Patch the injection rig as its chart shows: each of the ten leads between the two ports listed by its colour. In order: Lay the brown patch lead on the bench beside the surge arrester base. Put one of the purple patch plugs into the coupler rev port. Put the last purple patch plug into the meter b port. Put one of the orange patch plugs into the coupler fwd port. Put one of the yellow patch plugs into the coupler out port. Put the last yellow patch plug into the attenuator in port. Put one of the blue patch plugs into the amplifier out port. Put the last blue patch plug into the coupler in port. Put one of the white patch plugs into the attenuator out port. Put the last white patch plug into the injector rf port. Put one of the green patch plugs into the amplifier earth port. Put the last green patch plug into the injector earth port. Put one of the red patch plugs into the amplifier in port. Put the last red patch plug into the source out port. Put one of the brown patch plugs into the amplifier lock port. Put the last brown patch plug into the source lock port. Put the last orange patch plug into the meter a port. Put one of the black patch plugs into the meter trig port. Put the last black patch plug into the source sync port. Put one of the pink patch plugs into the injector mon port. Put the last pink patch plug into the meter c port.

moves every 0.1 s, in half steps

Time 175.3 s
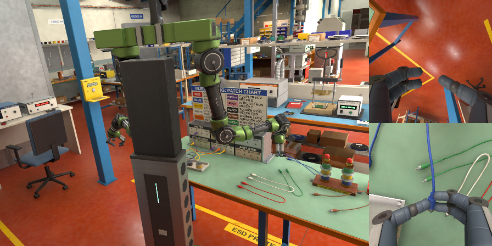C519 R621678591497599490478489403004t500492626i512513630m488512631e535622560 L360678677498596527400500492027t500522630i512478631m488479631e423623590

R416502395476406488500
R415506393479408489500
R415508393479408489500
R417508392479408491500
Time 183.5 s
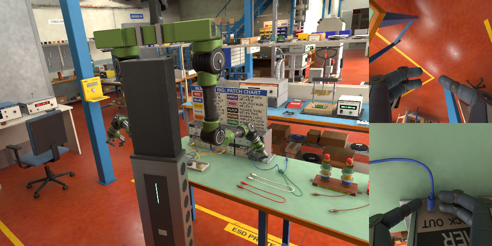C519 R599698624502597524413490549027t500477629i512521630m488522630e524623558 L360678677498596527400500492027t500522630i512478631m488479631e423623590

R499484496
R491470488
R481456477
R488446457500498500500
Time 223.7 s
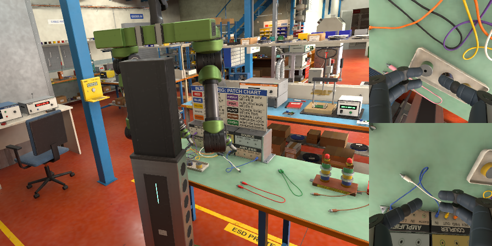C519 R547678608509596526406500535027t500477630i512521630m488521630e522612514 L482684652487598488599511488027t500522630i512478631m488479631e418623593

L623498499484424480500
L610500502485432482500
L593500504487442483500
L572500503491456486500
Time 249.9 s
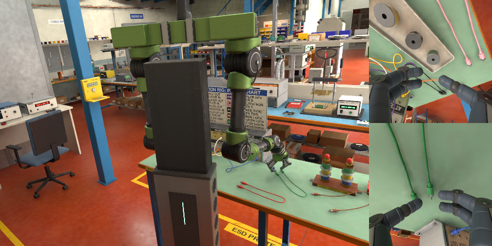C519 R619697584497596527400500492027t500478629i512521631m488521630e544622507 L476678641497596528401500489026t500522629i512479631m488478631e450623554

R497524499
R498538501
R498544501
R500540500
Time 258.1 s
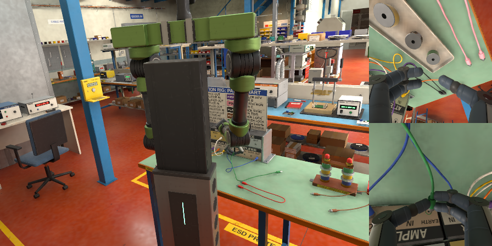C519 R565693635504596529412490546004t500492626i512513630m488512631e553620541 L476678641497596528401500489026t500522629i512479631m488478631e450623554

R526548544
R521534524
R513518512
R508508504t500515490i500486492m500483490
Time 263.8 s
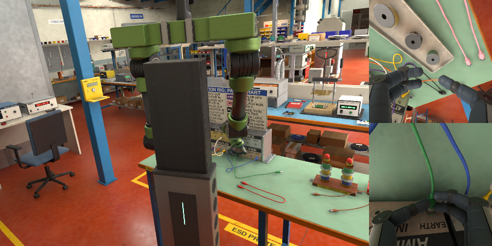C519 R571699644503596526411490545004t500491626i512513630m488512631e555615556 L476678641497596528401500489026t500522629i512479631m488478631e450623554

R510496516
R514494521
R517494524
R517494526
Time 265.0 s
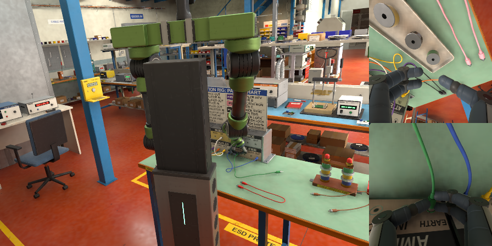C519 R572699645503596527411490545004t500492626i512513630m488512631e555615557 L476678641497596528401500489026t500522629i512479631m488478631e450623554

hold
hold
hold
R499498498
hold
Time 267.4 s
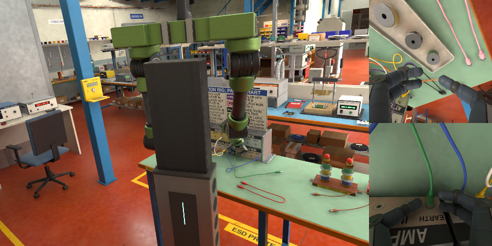C519 R571696645503596527411490544028t500477629i512522631m488522630e555616554 L476678641497596528401500489026t500522629i512479631m488478631e450623554

R485442446500508500500
R503442423500518500500
R534450403499530498500
R567460394499542496500
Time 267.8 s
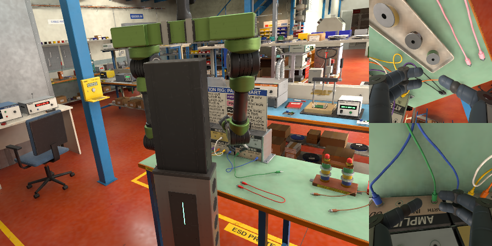C519 R571687634505596527415490551028t500477629i512522631m488522630e555620543 L476678641497596528401500489026t500522629i512479631m488478631e450623554

R592474394497550497500
R606484397497554497500
R612490402497554497500
R614494403498556494500
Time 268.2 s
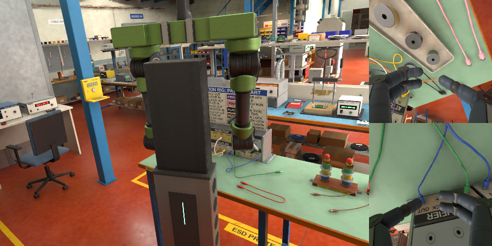C519 R587683617514596523433492573028t500477629i512522631m488522630e557622532 L476678641497596528401500489026t500522629i512479631m488478631e450623554

R615498405498556494500
R615504405495556493500
R614508407496556495500
R608516409494556494500
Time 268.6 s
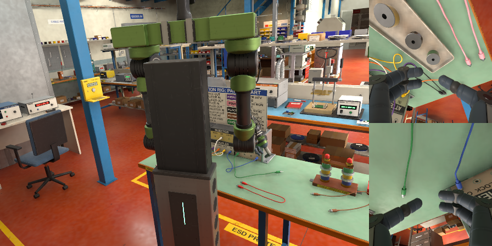C519 R606683602522596516459495591027t500477629i512522631m488522630e558622528 L476678641497596528401500489026t500522629i512479631m488478631e450623554

R598530417492554496500
R580544432492548496500
R552556454493534498500
R527558476495520498500
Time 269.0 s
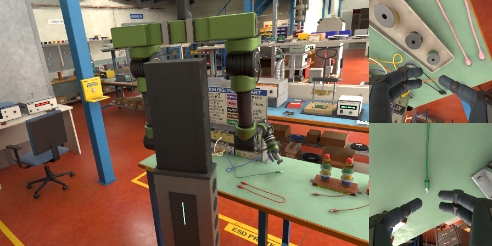C519 R621690590527596505485499599027t500477629i512522631m488522630e562622530 L476678641497596528401500489026t500522629i512479631m488478631e450623554

R509548488
R502534495
hold
hold
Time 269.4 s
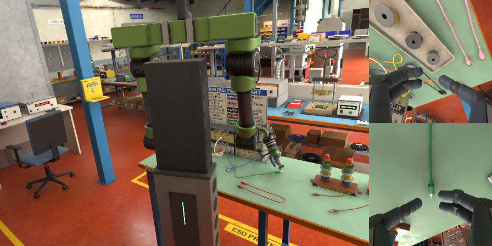C519 R622697589528596503489500599027t500477629i512522631m488522630e563622532 L476678641497596528401500489026t500522629i512479631m488478631e450623554

hold
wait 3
R498498501
hold
hold
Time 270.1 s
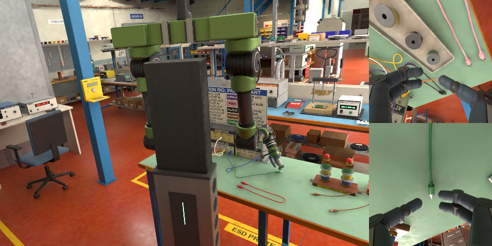C519 R622697589528596503489500599027t500477629i512522631m488522630e563622532 L476678641497596528401500489026t500522629i512479631m488478631e450623554

hold
R500510500
R499522503500504500500
R499536503
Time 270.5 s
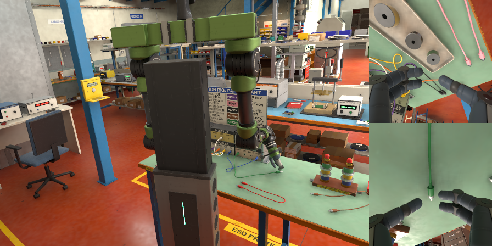C519 R622699589528596503489500599027t500477629i512522631m488522630e563621533 L476678641497596528401500489026t500522629i512479631m488478631e450623554

R499544503501506502500
R498540501
R498530501
R498516501
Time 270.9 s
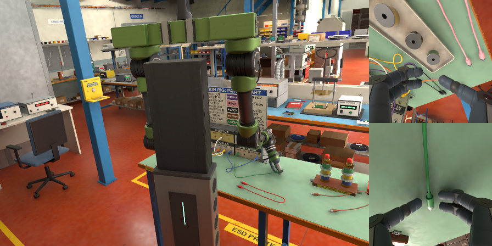C519 R622705590527596502492500600027t500477629i512521630m488522630e565621536 L476678641497596528401500489026t500522629i512479631m488478631e450623554

hold
R499504496
hold
Ri500501502
hold
Rt500505500i500497501m500495500
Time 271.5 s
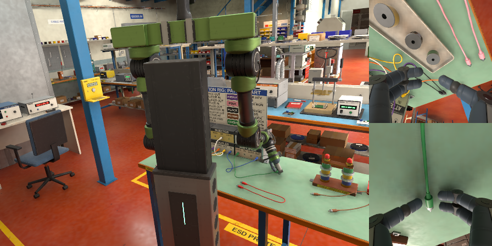C519 R622705590527596503492500600027t500477629i512520629m488522630e565621536 L476678641497596528401500489026t500522629i512479631m488478631e450623554

Ri500496501
Rm500495500
Rt500504500i500496501m500495500
Rt500504500i500497501m500495500
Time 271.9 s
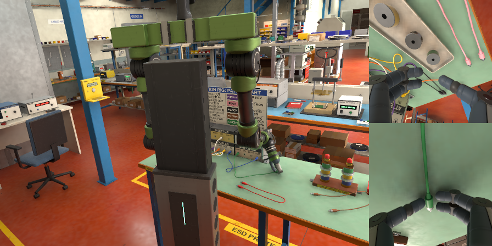C519 R622705590527596503492500600016t500483629i512516629m488516630e565621536 L476678641497596528401500489026t500522629i512479631m488478631e450623554

Rt500504500i500497501m500495500
Rt500504501i500497502m500495500
Rt500504501i500497502m500495500
Rt500499500i500497501m500498500
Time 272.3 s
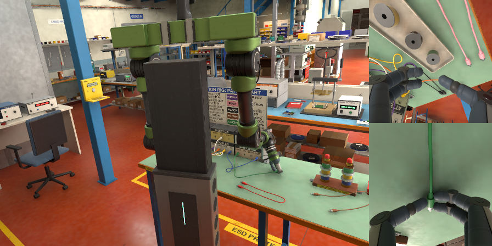C519 R622705590527596503492500600009t500487630i512514630m488511631e565621536 L476678641497596528401500489026t500522629i512479631m488478631e450623554

Rt500504497i500498499m500497498
Rt500513491i500492496m500490494
Rt500521484i500486492m500485490
Rt500520483i500485491m500483488
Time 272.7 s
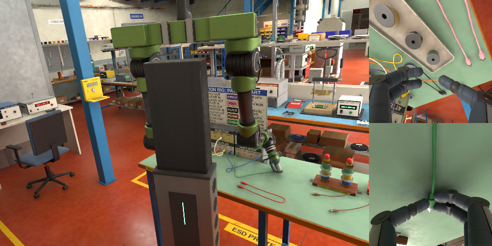C519 R622705590527596503492500600005t500490626i512513629m488511631e565621536 L476678641497596528401500489026t500522629i512479631m488478631e450623554

Rt500518486i500484491m500481487
Rm500482488
hold
hold
hold
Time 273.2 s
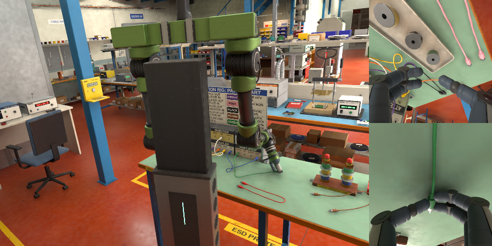C519 R622705590527596503492500600004t500491625i512513629m488511631e565621536 L476678641497596528401500489026t500522629i512479631m488478631e450623554

hold
hold
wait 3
R499492496
R499478496
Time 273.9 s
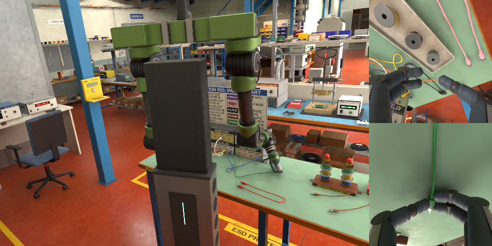C519 R622705590527596502492500600004t500491625i512513629m488511631e565621536 L476678641497596528401500489026t500522629i512479631m488478631e450623554

R497456499501498497500
R492432503503494497500t500515490i500486493m500484490
R485408512507488495500t500512493i500489494m500487492
R475388519511480496500
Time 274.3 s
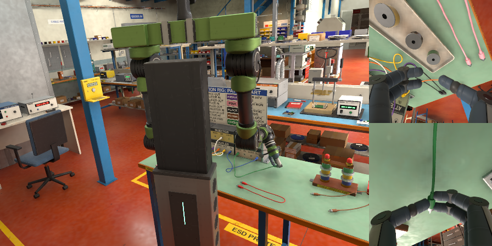C519 R621694591528596506488498599005t500490626i512513630m488511631e563622532 L476678641497596528401500489026t500522629i512479631m488478631e450623554

R464372531517470494500t500514491i500487493m500485491
R452364540520462491500t500516489i500485492m500483490
R441364548522456490500t500518487i500484490m500482488
R428372555522452490500m500481488
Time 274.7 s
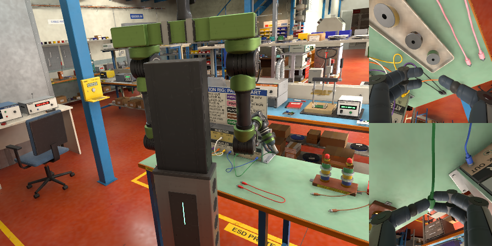C519 R613673598530593522467488594004t500491626i512513630m488511631e558623524 L476678641497596528401500489026t500522629i512479631m488478631e450623554

R412390564521450493500
R396412572515450495500
R383442579509450497500
R375466584504452499500
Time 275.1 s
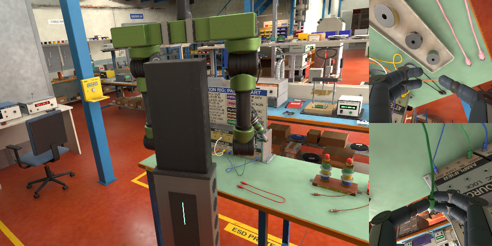C519 R597659611524590537442483580004t500491626i512513630m488511631e556623521 L476678641497596528401500489026t500522629i512479631m488478631e450623554

R368488584501454502500
R366502585497456503500
R364512583492460503500
R366518585491462503500
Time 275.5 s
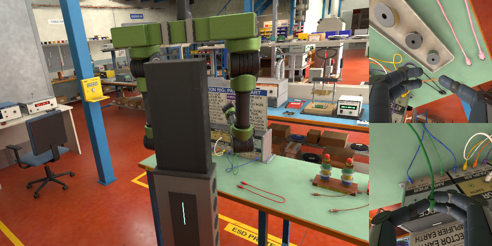C519 R575659625515591539425484564004t500491626i512513630m488511631e555622528 L476678641497596528401500489026t500522629i512479631m488478631e450623554

R367524587488464502500
R374532588486468503500
R390542591484472503500
R416550588484478503500
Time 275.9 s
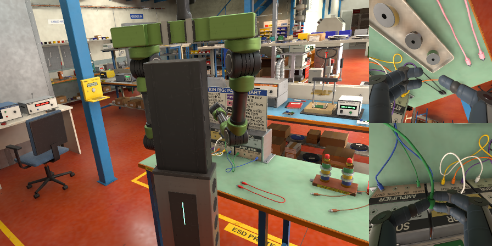C519 R555665640507594533415488551004t500491626i512513630m488511631e551620543 L476678641497596528401500489026t500522629i512479631m488478631e450623554

R457556578490486501500
R492556562494492502500
R514546542
R519532525
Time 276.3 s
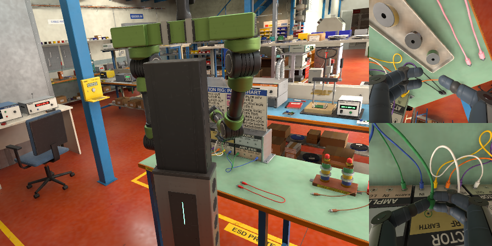C519 R553674650505595530413490547004t500491626i512513630m488511631e549615556 L475678641497596528401500489026t500522629i512479631m488478631e450623554

R515516512
Rt500515490i500486492m500484490
R502500499t500512493i500489494m500486492
hold
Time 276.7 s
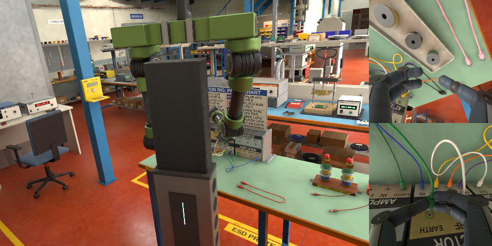C519 R554675651505595530413489547004t500490626i512513630m488511631e549614557 L476678641497596528401500489026t500522629i512479631m488478631e450623553

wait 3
R501498497
hold
hold
R504500501
R505500502498498501500
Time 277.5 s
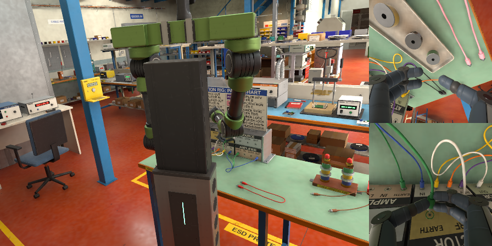C519 R554676651505595530413489547004t500490626i512513630m488511631e549614557 L476678641497596528401500489026t500522629i512479631m488478631e450623554

R509498507496496501500
R510498509494496502500
R510498511
R510498509
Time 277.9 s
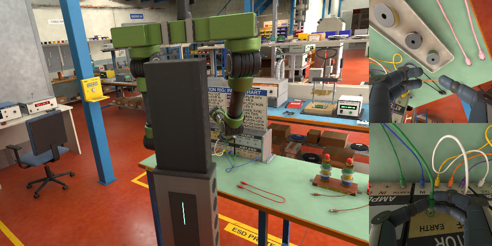C519 R556676653503596528412490546004t500490626i512513630m488511631e549613560 L476678641497596528401500489026t500522629i512479631m488478631e450623554

R508498510
R510496509
R510496509t500514491i500487493m500485491
R510496509
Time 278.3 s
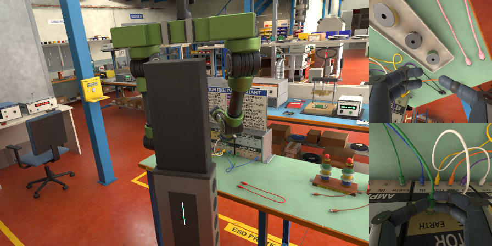C519 R557676655503596527412490546004t500490626i512513630m488511631e550612562 L475678641497596528401500489026t500522629i512479631m488478631e450623554

R509498507t500516489i500486492m500483489
Rt500518487i500484491m500482488
Rt500518486i500483490m500481487
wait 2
R507496508
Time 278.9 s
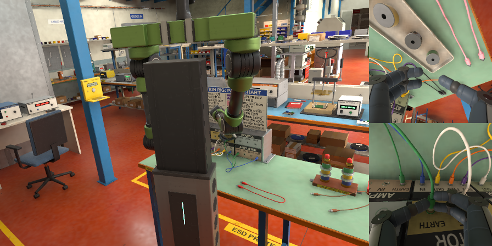C519 R557676655503596527412490546004t500491626i512513630m488511631e550612563 L475678641497596528401500489026t500522629i512479631m488478631e450623554

R510496511
R514496516
R517494519
R521494522
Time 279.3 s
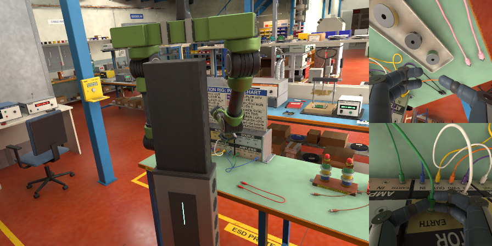C519 R558676656503596527412490546004t500491626i512513630m488511631e550611564 L475678641497596528401500489026t500522629i512479631m488478631e450623554

R520494521
R521494522502500499500
R518494521
R513496514
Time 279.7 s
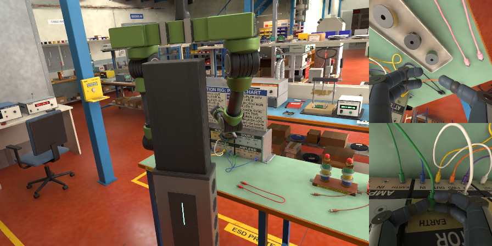C519 R558676656503596526411490545004t500491626i512513630m488511631e550610565 L475678640497596528401500489026t500522629i512479631m488478631e450623554

R507496508
R503498501
R499498496
R498498494
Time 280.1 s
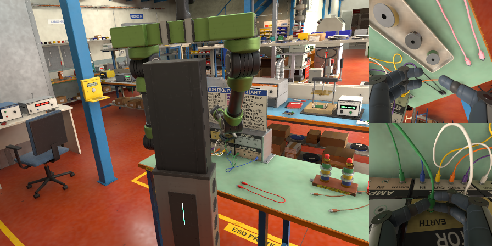C519 R558676656503596527412490546004t500491626i512513630m488511631e550611564 L476678641497596528401500490026t500522629i512479631m488478631e450623554

hold
hold
hold
Rt500516489i500485492m500483489
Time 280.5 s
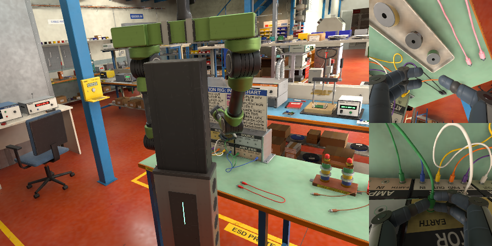C519 R558676656503596527412490546004t500491626i512513630m488511631e550611563 L476678641497596528401500489026t500522629i512479631m488478631e450623554

Rt500513492i500488493m500485491
Rt500511493i500490494m500488492
R501498497t500502498i500497497m500496495
Rt500491502i500505500m500506498
Rt500487503i500508501m500510499
Rt500486504i500509501m500511500
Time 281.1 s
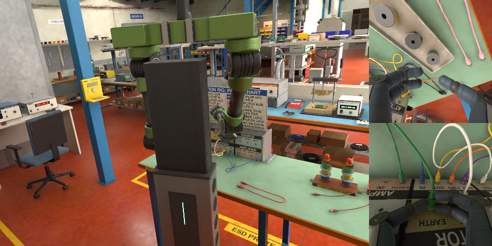C519 R558675656503596527412490546014t500484627i512516630m488515630e550611563 L476678641497596528401500489026t500522629i512479631m488478631e450623553

Rt500492502i500506501m500507501
Rt500498500i500502500m500502500
Rt500501500
Rt500501500
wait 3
R499492496
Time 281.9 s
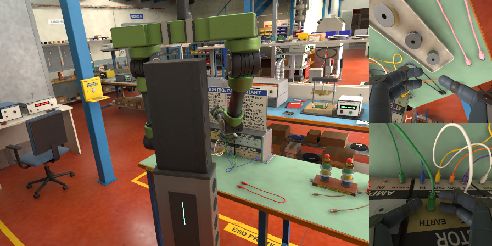C519 R558675656503596527412490546027t500478629i512522630m488521630e550611563 L476678641497596528401500489026t500522629i512479631m488478631e450623554

R499484496
R493470487
R484454478
R475446452500496500500
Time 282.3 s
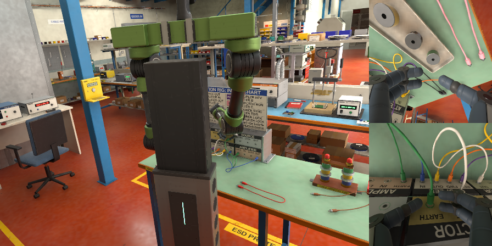C519 R557672655503596527412490546027t500478629i512522630m488521630e550612562 L476678641497596528401500489026t500522629i512479631m488478631e450623554

R469442424502486499500
R473454391503472501500
R484470364503454501500
R501490345503442503500
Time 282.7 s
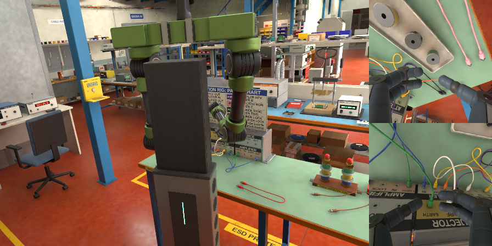C519 R552664641499596529407489534027t500478629i512522630m488521630e550619546 L475678641497596528401500489026t500522629i512479631m488478631e450623553

R514506339503432503500
R522518338505430502500
R524526339504428501500
R525530341504428499500
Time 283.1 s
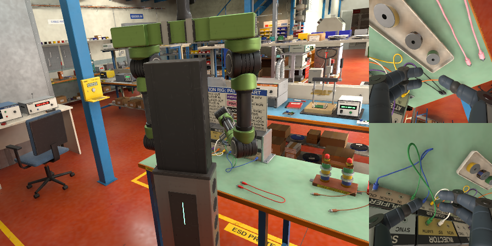C519 R555666615487595528401487496027t500478629i512522630m488521630e556623513 L476678641497596528401500489026t500522629i512479631m488478631e450623554

R523532342506428498500
R521534342505430496500
R519538343507432495500
R514544345506434492500
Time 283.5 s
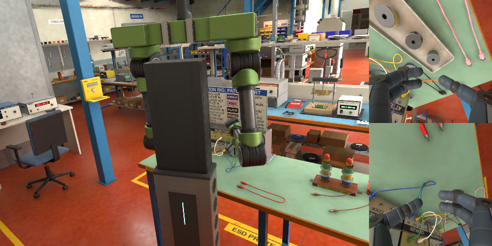C519 R558672589478595523410489457027t500478629i512522630m488521630e555616482 L476678641497596528401500489026t500522629i512479631m488478631e450623554

R511552348507438489500
R504564359506444487500
R500578377505452485500
R496586408506464487500
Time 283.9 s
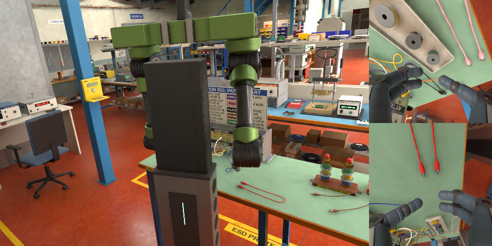C519 R560682565477596518429496430027t500478629i512522630m488521630e544603462 L476678641497596528401500489026t500522629i512479631m488478631e450623554

R497586442505478490500
R500576468
R500558487501496497500
R501538497
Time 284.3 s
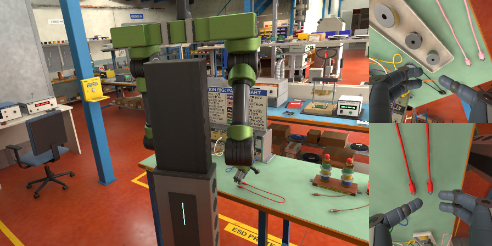C519 R559694558479596518436500423027t500478629i512522630m488521630e539601461 L476678641497596528401500489026t500522629i512479631m488478631e450623554

R500520500
hold
hold
hold
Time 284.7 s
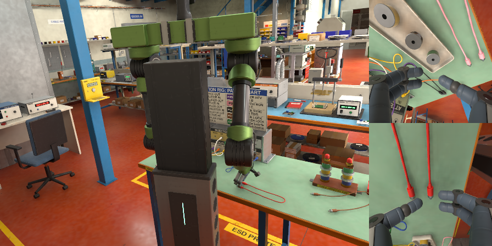C519 R559697558479596518436500423027t500478629i512522630m488521630e539602462 L476678641497596528401500489026t500522629i512479631m488478631e450623554

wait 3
R498500501
hold
hold
R500500500
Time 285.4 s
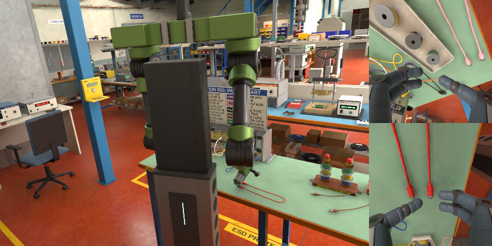C519 R559697558479596518436500423027t500478629i512522630m488521630e540602461 L476678641497596528401500489026t500522629i512479631m488478631e450623554

hold
hold
R498510501500504500500
R498522501500508500500
R496536501500508500500
